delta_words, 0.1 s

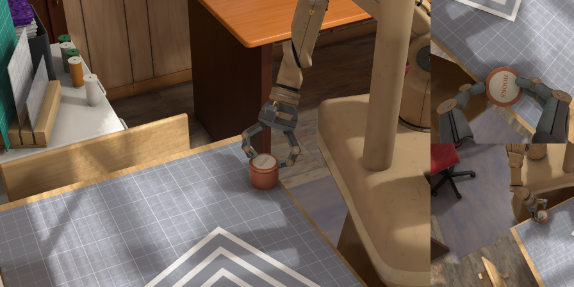R 72 889 1124, -30 81 -50, -92 -12 37, 49, tips 0 -33 110, 10 24 108, -10 37 112. Camera 943, -2 60 80, 100 3 0

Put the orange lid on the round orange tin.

R right 0 open 9t500494507i500507504m500506508
